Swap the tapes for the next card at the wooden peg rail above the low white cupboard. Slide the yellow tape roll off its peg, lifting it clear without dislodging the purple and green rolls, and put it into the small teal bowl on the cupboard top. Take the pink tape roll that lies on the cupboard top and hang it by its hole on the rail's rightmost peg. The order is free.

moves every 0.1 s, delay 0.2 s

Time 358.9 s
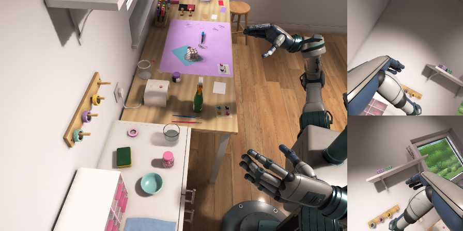C551 R574625437411514457456455577093t515490622i521603619m504605623r487605619l472601598e670700470 L548616318457514589586538535093t515510622i521397619m504395623r487394619l472398598e585692236

hold
R495504499500500499500
R488511498500501497500
R477520496500501495500
R468528495500502493500
R462534494501502492500
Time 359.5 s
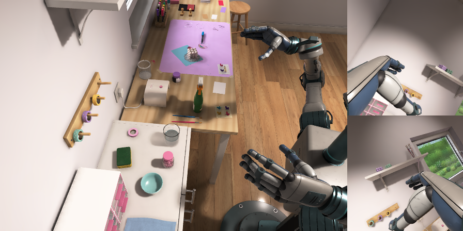C551 R571628437411516458455456578093t515490622i521603619m504605623r487605619l472601598e669700470 L548616318457514589586538535093t515510622i521397619m504395623r487394619l472398598e585692236

R460536494501502491500
R460537494500502491500
R460537494500502491500
R459537494501503491500
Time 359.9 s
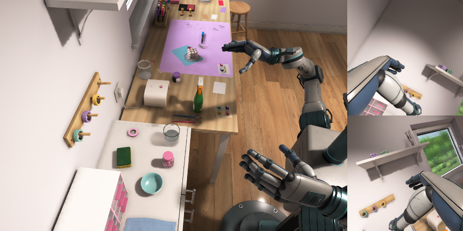C551 R554643435413528460452462579093t515490622i521603619m504605623r487605619l472602598e666696471 L548616318457514589586538535093t515510622i521397619m504395623r487394619l472398598e585692236

R459536494501503491500
R459536494500502491500
R459537494500502491500
R459537495501503491500
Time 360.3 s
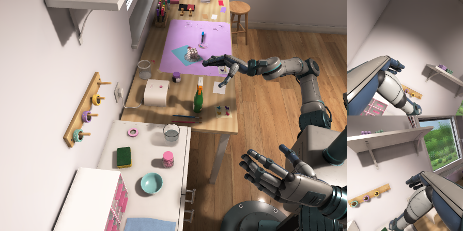C551 R536659433416539463450468580093t515490622i521603619m504605623r487605619l472602598e657688472 L548616318457514589586538535093t515510622i521397619m504395623r487394619l472398598e584692236

R460536495501503491500
R459536494500502491500
R459536494500502491500e460489492
R459536494501503491500
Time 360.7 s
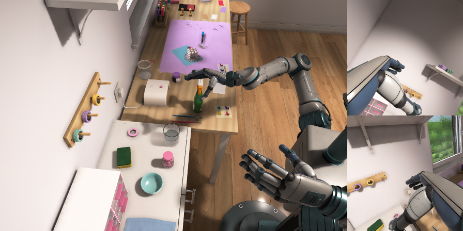C551 R518675431421550466449475582093t515490622i521603619m504605623r487605619l472602598e643680472 L548616318457514589586538535093t515510622i521397619m504395623r487394619l472398598e584692236

R459536494501503491500
R460536494501502491500
R459536494500502491500
R459535495500503492500
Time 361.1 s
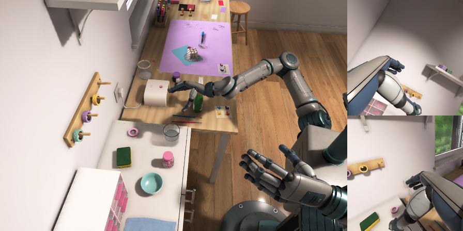C551 R500691428427561469448482584093t515490622i521603619m504605623r487605619l472602598e625675467 L548616318457514589586538535093t515510622i521397619m504395623r487394619l472398598e584692236

R458536495501503492500
R458536494501502491500e458508474
R459535494501502491500e460512472
R459536495500503492500e460516468
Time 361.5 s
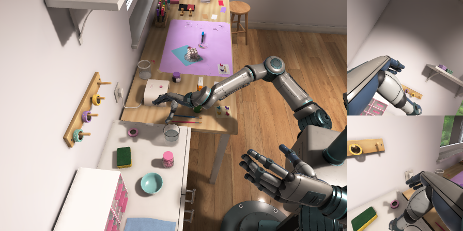C551 R483707426435570471449488585093t515490622i521603619m504605623r487605619l472602598e607674459 L548616318457514589586538535093t515510622i521397619m504395623r487394619l472398598e584692236

R459536495500503492500
R464538495501502492500
R471539496501502494500
R481536498500502496500
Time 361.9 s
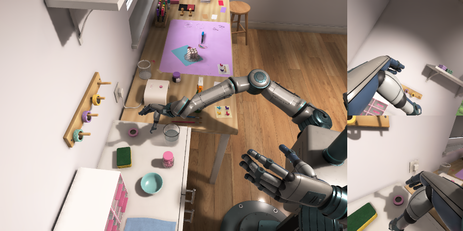C551 R465724424444579473451495587093t515490622i521603619m504605623r487605619l472602598e589681445 L548616318457515589586538535093t515510622i521397619m504395623r487394619l472398598e584692236

R491528500500501498500
R497516501
R499506500500500500500
R500501500
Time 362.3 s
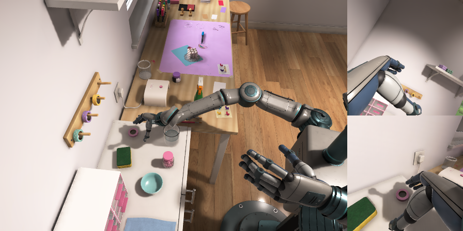C551 R458738423449582474452498588093t515490622i521603619m504605623r487605619l472602598e580689434 L548616318457514589586538535093t515510622i521397619m504395623r487394619l472398598e584692236

hold
hold
hold
hold
R500499501
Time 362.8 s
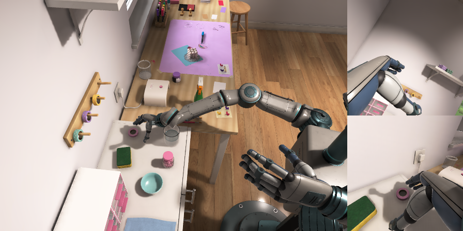C551 R458739423449582474452498588093t515490622i521603619m504605623r487605619l472602598e580690433 L548616318457514589586538535093t515510622i521397619m504395623r487394619l472398598e585692236

hold
R500500501
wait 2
R498502498501497499500
R495505496502493497500
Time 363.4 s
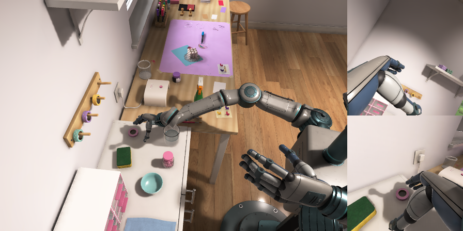C551 R458739424449582474452498588093t515490622i521603619m504605623r487605619l472602598e580690433 L548616318457514589586538535093t515510622i521397619m504395623r487394619l472398598e585692236

R491509492503488496500
R488512490503485495500
R488513490503485495500
R491514492503488495500
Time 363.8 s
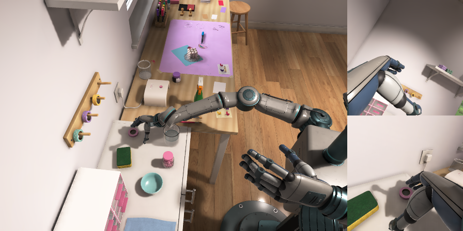C551 R456742421456585470441498581093t515490622i521603619m504605623r487605619l472602598e578692431 L548616318457514589586538535093t515510622i521397619m504395623r487394619l472398598e584692236

R495515496502493497500
R498515498
R500510497500502500500
R502503494500505500500
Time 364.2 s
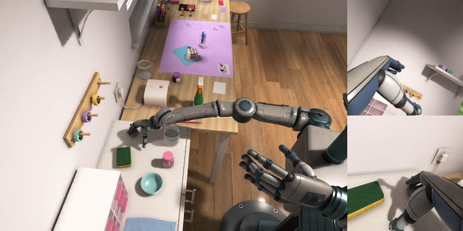C551 R453748418466588467430500571093t515490622i521603619m504605623r487605619l472602598e574700421 L548616317457514589586538535093t515510622i521397619m504395623r487394619l472398598e584692236

R503501489499509499500
R503500485498512498500
R505500482498514498500m499497501
R507499480498516498500e497499485 Le500500500
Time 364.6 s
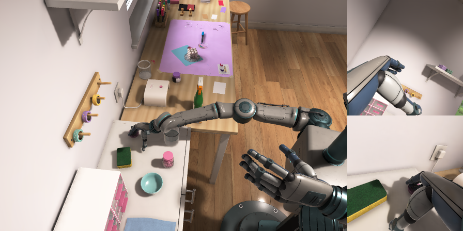C551 R454749415464588470437501578093t515490622i521603619m505607622r487605619l472602598e574700420 L548616318457514589586538535093t515510622i521397619m504395623r487394619l472398598e585692236

R508499479497517498500
R510499481496517498500m499497501
R512499481496517498500m498496501
R515499482497517498500
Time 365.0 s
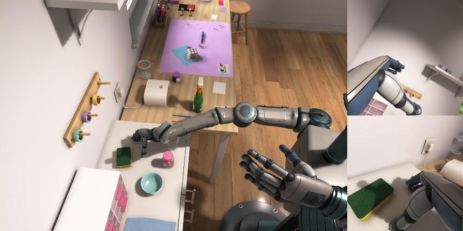C551 R456749407459588476457505590093t515490622i521603619m505607623r487606619l472602598e573699413 L548616318457514589586538535093t515510622i521397619m504395623r487394619l472398598e585692236

R516500485497515498500
R516501488497512499500
R513501491498509499500m498497500
R509500495498507499500
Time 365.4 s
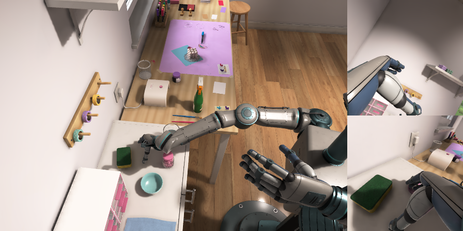C551 R462748400456588482479509597093t515490622i521603619m504605623r487606619l472602598e572696409 L548616317457514589586538535093t515510622i521397619m504395623r487394619l472398598e585692236

R505491497
R501483500499500498500t500506500i500495502m499493500r500494500l500496502
R500482503502494496500t500512500i500489503m501488500r500488500l500492504
R500488505506489495500t500512500i500489503m501489500r500489500
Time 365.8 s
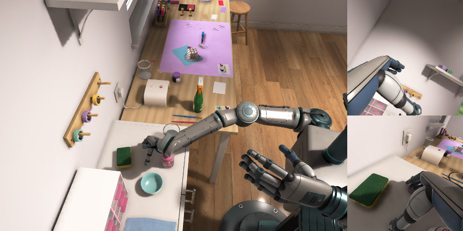C551 R466745398455588484487511599093t515490622i521603619m503602623r487605619l472601599e572693410 L548616317457514589586538535093t515510622i521397619m504395623r487394619l472398598e585692236

R499493507508486494500t500509500i500491502m501496500r500491500l500495503e501499507
R499498507508484493500i500497501m501497500r500496500l501496502
R500501507508484492500t500503500r500497500
R500501507508485492500t501515500i500493501m500494500
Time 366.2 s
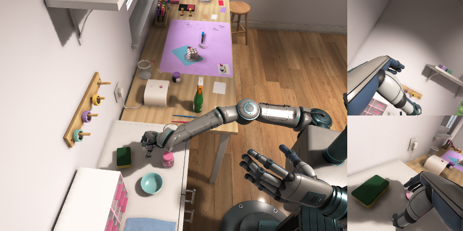C551 R466741400466593485471504596072t515504622i521591622m504592623r488592620l472593603e573691411 L548616318457514589586538535093t515510622i521397619m504395623r487394619l472398598e585692236

R500501507508485493500t500503500i500496501m500499500
R500501506508485493500t500512499i500492501m500496500
R499501506508484493500t499493500i500503500m500502500
R499501506508485493500
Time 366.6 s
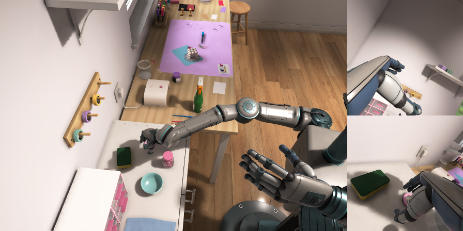C551 R467742403479597490450498586060t516512622i521586623m504588623r488590620l472591604e573691413 L548616317457514589586538535093t515510622i521397619m504395623r487394619l472398598e585692236

R500501507508485493500i500505499
R500501506508484493500
R500502507508485493500
R500502506508485492500
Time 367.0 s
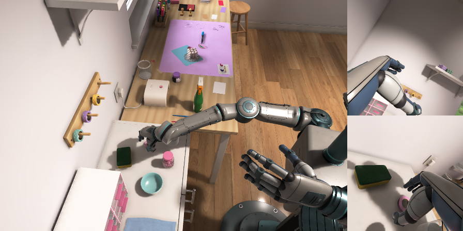C551 R467742406491600499431495572067t515506622i521589623m504589623r488590620l472591604e573691413 L548616318457514589586538535093t515510622i521397619m504395623r487394619l472398598e585692236

R500501506508485492500
R500501506508484493500e499505501
R501502505508485493500
R501502505507487494500
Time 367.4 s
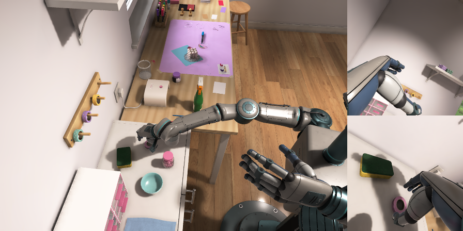C551 R467743409502600510416496554068t515506622i521589623m504589623r488590620l472591604e573692413 L548616317457514589586538535093t515510622i521397619m504395623r487394619l472398598e585692236

R500500504506489495500
R500500503504492497500
R500501501
R500500501501499499500
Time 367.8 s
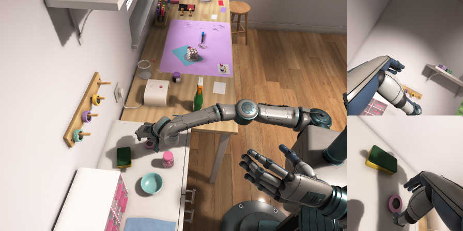C551 R468743412508598520407500537068t515506622i521589623m504589623r488590620l472591604e573694413 L548616318457514589586538535093t515510622i521397619m504395623r487394619l472398598e584692236

hold
hold
hold
hold
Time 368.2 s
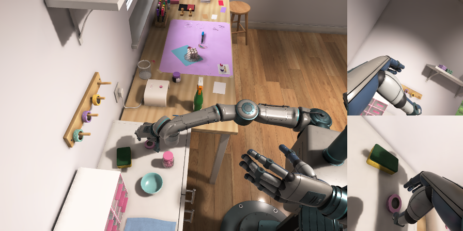C551 R468743412508597521406500535068t515506622i521589623m504589623r488590620l472591604e573694412 L548616318457514589586538535093t515510622i521397619m504395623r487394619l472398598e585692236

R500501499
hold
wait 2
R501507503498499501500t500502500r500499500l500498501
R503513505497498501500t500501500i500499500m500499500
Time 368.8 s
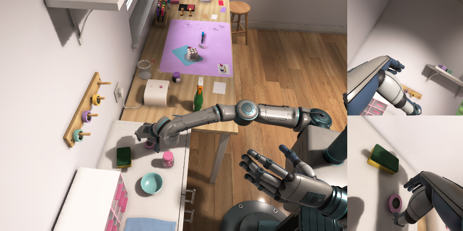C551 R468744412508597521406500535068t515506622i521589623m504589623r488590620l472591604e573694412 L548616318457514589586538535093t515510622i521397619m504395623r487394619l472398598e585692236

R503516506497498500500
R501517503
R500515500499499500500
R500511500t500505500i500493500m500494500r500495500l500495502
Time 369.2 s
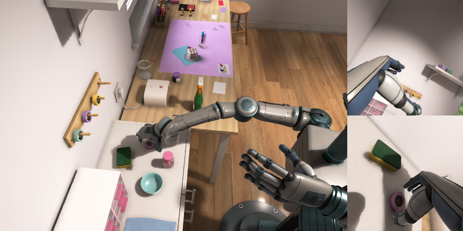C551 R469749413507598518405501533066t515507622i521588623m504589623r488589620l472589604e574694417 L548616318457514589586538535093t515510622i521397619m504395623r487394619l472398598e585692236

R500507501t500511500i500487500m500488500r500489500l500489503
Rt500511500i500488500m500488500r500489500l500489503
Ri500495500m500494500r500495500l500495501
Rt501506500i500498500m500497500r500495500l500498500
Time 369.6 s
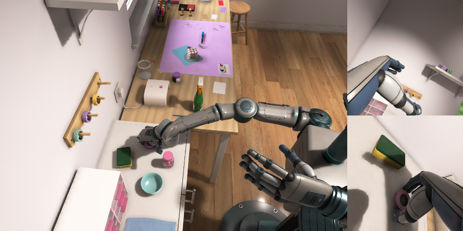C551 R469753413507598518405501532051t514513622i521578623m504580623r488581620l472581607e574696418 L548616318457514589586538535093t515510622i521397619m504395623r487394619l472398598e585692236

Rt501498499i500498500m500498499r500493500l500495501
Rt502503499i500495500m500496499
Rt501508498i500492499m500496499
Rt500510498i500493499
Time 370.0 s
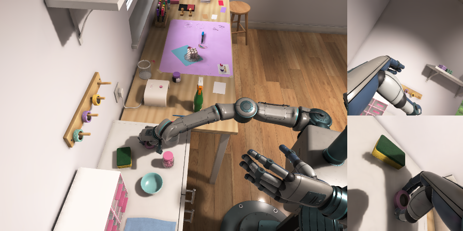C551 R469753413507598518405501532046t515514622i521576623m504576623r488573620l472575608e574696418 L548616318457514589586538535093t515510622i521397619m504395623r487394619l472398598e585692236

Rt500513498i500490499m500493499r500495500l500496500
Rl500496500
Ri499489499m500492499l500496500e500491496
Rt500513498r500498500e499487493
Rt500512498i500491499e500487492
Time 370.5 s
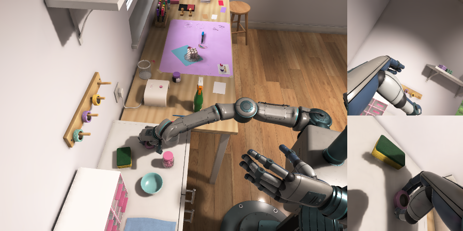C551 R469753413507598518405500532044t515516622i521574623m504575623r488568620l472570608e574696418 L548616318457514589586538535093t515510622i521397619m504395623r487394619l472398598e585692236

Rt500508499i500493499m500495499e500489492
R500501501t500505499i500495499m501496499e501489491
Rt499503499i500496499e500490489
Ri500496500e500491488
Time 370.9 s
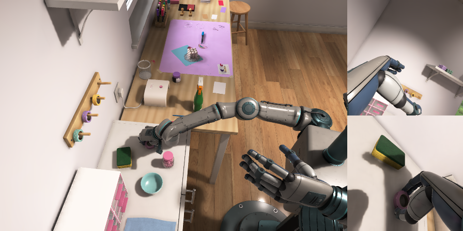C551 R469753413507598518405500532043t515515622i521573623m504574623r488566620l472568608e573691415 L548616317457514589586538535093t515510622i521397619m504395623r487394619l472398598e585692236

R500500501t499507499i500494500e499493490
Rt500512498i500492499m500494499e499494489
Rt500509498i499493499e499495488
R500500500t500507499i499495499m500495499e500496488
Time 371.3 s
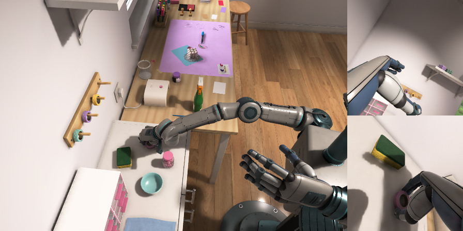C551 R469753413507598518405501532044t514515622i521574623m504575623r488566620l472568608e573687410 L548616317457514589586538535093t515510622i521397619m504395623r487394619l472398598e585692236

Rt500503500i499497500m500496499e499497487
Ri500496500e500497487
R499499500t500504499e501499488
R499495500t500503499e500499493
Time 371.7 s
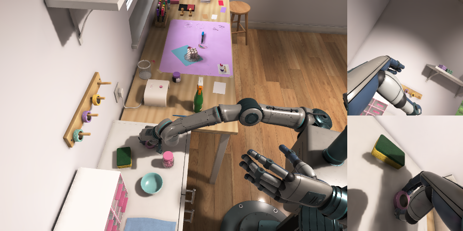C551 R469753413507598518405501532044t514514622i521573623m504574624r488566620l472568608e573685405 L548616318457514589586538535093t515510622i521397619m504395623r487394619l472398598e584692236

R500489500i500497499
R500480501t500502499
R499470501
R495467504500496505500t500508499i499496500
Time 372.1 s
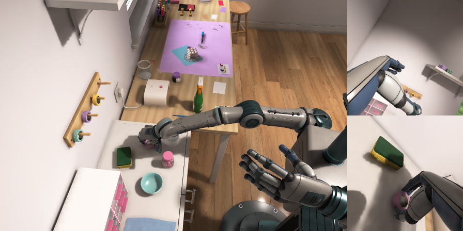C551 R469751413507598518405501532044t514514622i521573623m504574623r488566620l472568608e574683402 L548616318457514589586538535093t515510622i521397619m504395623r487394619l472398598e585692236

R491470507501491511500t500514498i499494500m500495499
R489475510502489514500t501516497i499492499
R488479511502489514500t501513498
R487483511501489514500t500509499i500494499
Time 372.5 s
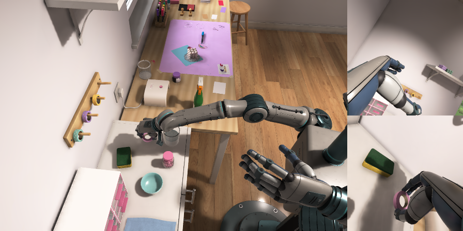C551 R466739415498598519404493526044t514514622i521573623m504574623r488566620l472568608e576675403 L548616317457514589586538535093t515510622i521397619m504395623r487394619l472398598e585692236

R487483511501489515500t500506499i500495500m501495499
R487483511502488515500t500504499i500496500m501496499
R487483511502488515500t499503499
R488484511501489515500t500502499i500497499m500496499
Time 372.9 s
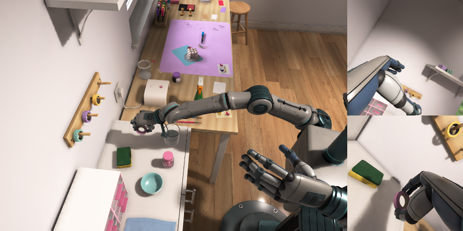C551 R460730420474595519404472510044t514515622i521573623m504574624r488566620l472568608e579668407 L548616318457514589586538535093t515510622i521397619m504395623r487394619l472398598e585692236

R488485510501489515500
R486484510502488515500
R486484510502489515500t500507499i499496500
R488481512502491517500t500512498i499494500m500495499
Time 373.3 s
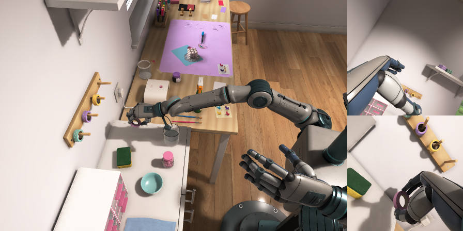C551 R454722424451586516413451492044t515514622i521573623m504574624r488566620l472568608e580667414 L548616318457514589586538535093t515510622i521397619m504395623r487394619l472398598e585692236

R490478512503494518500t500515497i499492499m500494498
R492475509505500517500t500512498i500492499
R495474508505506516500t500508499i500493499m501494499
R498473507505509515500t499505499i500495499m501495499
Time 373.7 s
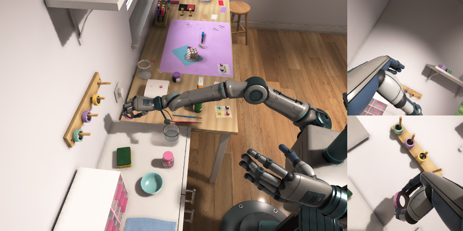C551 R448713429430570512429432479043t515515622i521573623m504574624r488566620l472568608e580672423 L548616318457514589586538535093t515510622i521397619m504395623r487394619l472398598e585692236

R500475507505511513500t499504499i500496499m500496499
R501481505504510511500t499503499
R500486503503508508500
R500493502502505504500t500508499i499495500m500495499
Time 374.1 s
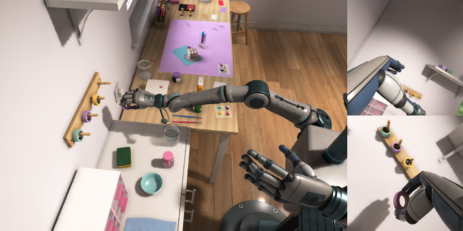C551 R446702433419552525443420481044t514515622i521573623m504574623r488566620l472568608e579670414 L548616318457514589586538535093t515510622i521397619m504395623r487394619l472398598e585692236

Rt500513498i499493500m501494499
R500500500t501514497i499492499
Rt500509498i500494499m501495499
Rt500503500i500497500m500496499
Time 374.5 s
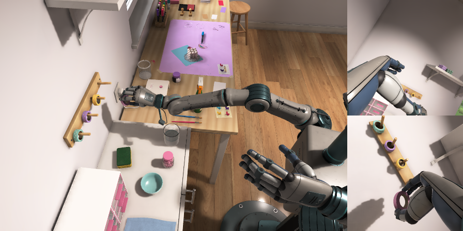C551 R446698434417545533447417482044t514515622i521573623m504574623r488566620l472568608e579669410 L548616318457514589586538535093t515510622i521397619m504395623r487394619l472398598e585692236

R500497500 L500497500
R500491500e500492500 L500491500e500491500
R500483500t500503499e500483500 L500483500e500484500
R500476500t500503499e500478500 L500477500e500477500
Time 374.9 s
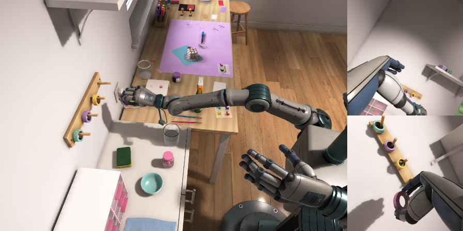C551 R446698434417546533447417482045t514514622i521573623m504574623r488566620l472568608e579669410 L548615318457514589586538535093t515510622i521397619m504395623r487394619l472398598e584692236

R501474500t501502499i500498499e501477500 L501475500e499475501
R500477500m500497499e501479500 L500477500e499477501
R500481500e500481500 L500480500e500480500
R500481500t499506499i500496499e500481500 L499481500e500481500
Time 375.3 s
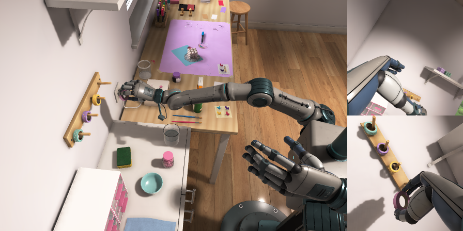C551 R446688434417545533447417482044t515514622i521573623m504574623r488566620l472568608e579661410 L548606318457515589586538535093t515510622i521397619m504395623r487394619l472398598e584683236

R500482500t499511499i499495500m500496500e500481500 L500482500e500482500
R500481500t500514497i499494499m500496499e499481500 L500481500e500481500
R500481500t500514497i499493499m500494498e499481500 L500481500e500481500
R500482500t500509498i500494499m501495498e500481500 L501482500e500482500
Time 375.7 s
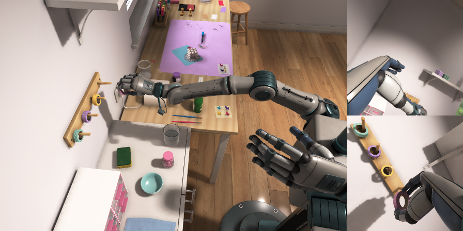C551 R446680434417546533447417482044t515514622i521573623m504574623r488566620l472568608e579652410 L548597318457514589586538535093t515510622i521397619m504395623r487394619l472398598e584674236

R500486500t500506499i500494500m501494499e499483500 L500486500e502485499
R500492500t500508499i500493500e498489500 L500493500e503492498
Rt500510498i499492499m500493499
Rt500505499i500495499m500495499
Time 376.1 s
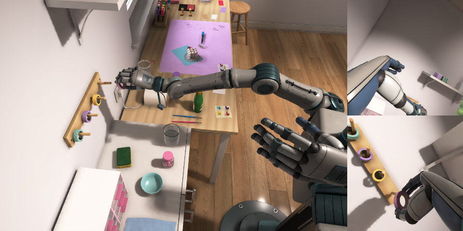C551 R446672434417546533447417482043t515516622i521574623m504575623r488566620l472568608e579644410 L548590318457515589586538535093t515510622i521397619m504395623r487394619l472398598e584666236

Rt500503499i500497499m500496499 L499499500
hold
hold
R494499499500499500500t499505499i499496500
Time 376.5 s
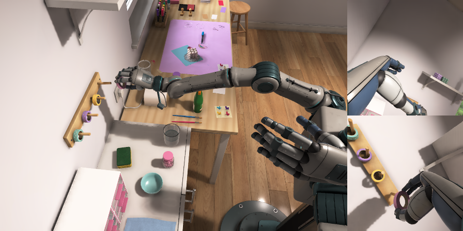C551 R446672434417546533447417482044t515515622i521573623m504574624r488566620l472568608e579643410 L548590318457514589586538535093t515510622i521397619m504395623r487394619l472398598e585666236

R487499497t499510499i499494500m501495499
R482501496500499501500t500512498i499492499m501494498
R482501497501498501500t500507499i500495500m500495499
R484501498t500504499i500496499 L500500500
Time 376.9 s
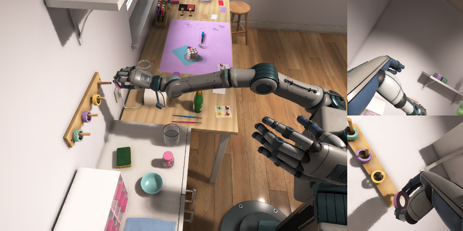C551 R444671434417546533447417482044t514515622i521573623m504574624r488566620l472568608e577647411 L548589317457514589586538535093t515510622i521397619m504395623r487394619l472398598e584666236

R487501500i500497499m500496499
R491503500t500503499
R494505500
Rt500506499i500496500
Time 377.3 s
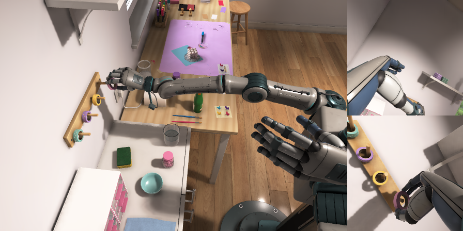C551 R437672434416545532448417481044t514515622i521573623m504574624r488566620l472568608e574660413 L548589318457514589586538535093t515510622i521397619m504395623r487394619l472398598e584666236

Rt500511498i499494500m500495499
R500500500t501514497i499492499m501493498
Rt500512498
Rt500506499i500495499m501495499
